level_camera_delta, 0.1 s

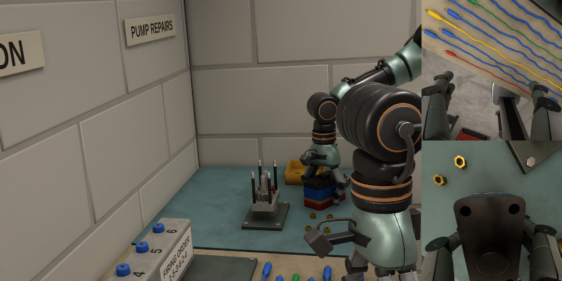R 256 504 1229, -1 100 1, -65 -1 76, 51, tips 0 -34 145, 12 34 147, -12 33 147. L 159 358 486, 0 100 0, -18 0 98, 126, tips 0 75 145, 12 -74 147, -12 -74 147. Base. Camera 521, -2 26 97, 100 8 0

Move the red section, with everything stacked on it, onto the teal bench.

R501500500500499499504t500498499i500503500m500503500 L500500500 B500500500
